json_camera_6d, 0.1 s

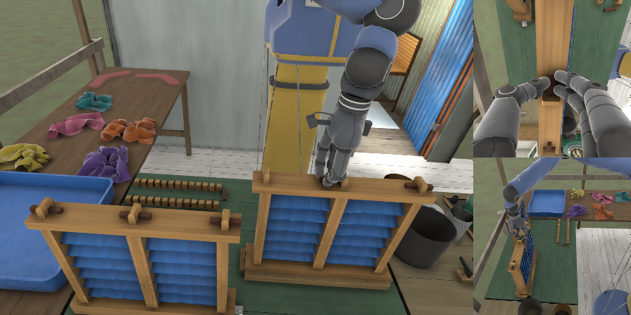R 217 42 686, -9 79 61, 8 -60 80, 6, tips 0 -15 176, 15 13 178, -15 14 177. Base. Camera 1613, 4 -80 -59
{"arm": {"position": [0.217, 0.042, 0.686], "rotation": [-0.993, -0.118, 0.014, 0.082, -0.601, 0.795], "gripper": 0.006, "thumb": [0.000, -0.015, 0.176], "index": [0.015, 0.013, 0.178], "middle": [-0.015, 0.014, 0.177]}, "base": [0.000, 0.000, 0.000]}

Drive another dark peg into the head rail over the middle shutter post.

{"arm": {"position": [0.217, 0.042, 0.686], "rotation": [-0.993, -0.119, 0.013, 0.082, -0.600, 0.796], "gripper": 0.008, "thumb": [0.000, -0.017, 0.176], "index": [0.015, 0.015, 0.178], "middle": [-0.015, 0.016, 0.177]}, "base": [0.000, 0.000, 0.000]}
